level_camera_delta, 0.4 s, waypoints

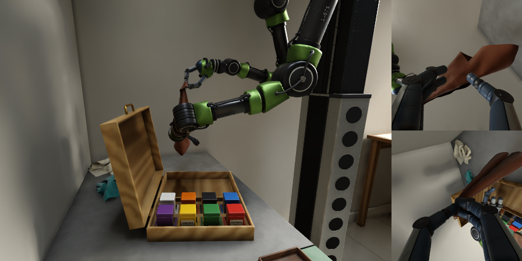R -40 -2 947, -72 59 -37, 65 76 -6, 0, tips 0 -5 142, 12 5 145, -12 6 145. L -38 176 853, 17 9 98, -65 76 5, 37, tips 0 28 146, 12 -26 147, -12 -26 147. Base. Camera 399, 0 22 98, 100 0 0

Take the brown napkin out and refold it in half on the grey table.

R500500500t500509496i500492497m500492497 L495517498492517526501t500499500i500501500m500499500 B500500500
